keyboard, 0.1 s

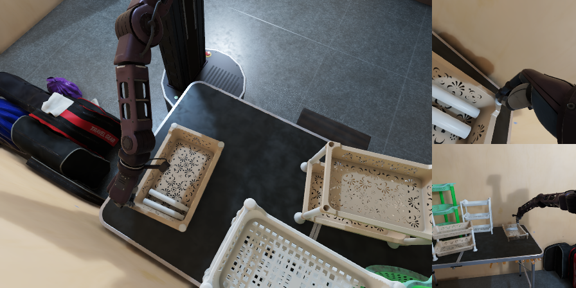R -229 708 126, -8 98 -15, -48 -17 -86, 0, tips 13 39 102, 21 42 106, 4 38 103, -8 36 47, -18 35 43. Camera 1475, 1 92 39, 100 -1 0

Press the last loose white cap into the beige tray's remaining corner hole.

-
